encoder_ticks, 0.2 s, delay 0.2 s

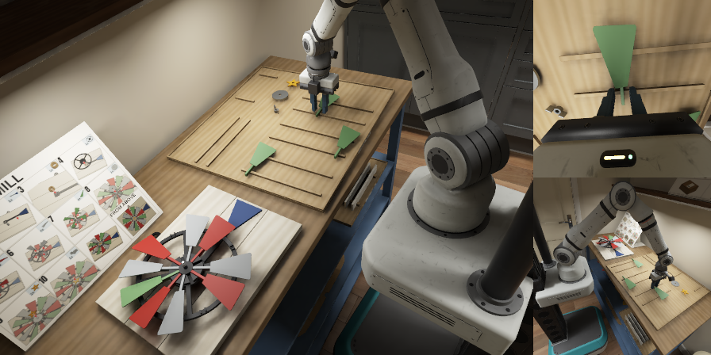R joints 26 38 104 1 38 -125, 538 -234 34, 0 0 -100, -99 -14 0, 26. Torso joints 512. Base. Camera -30 615 744, 51 -50 -70, -78 -61 -13
2347,2477,3235,2054,2479,631,26,512,0,0,2048

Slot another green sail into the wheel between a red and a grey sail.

2347,2477,3235,2054,2478,632,0,512,0,0,2048
